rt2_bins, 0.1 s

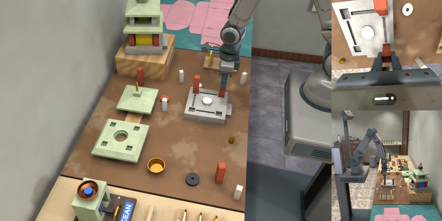R 400 -60 105, 0 0 -100, 5 -100 0, 21. Base. Camera 383 860 873, 18 -67 -72, -96 -26 0

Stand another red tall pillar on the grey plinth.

0 128 128 128 128 128 128 171 128 128 128
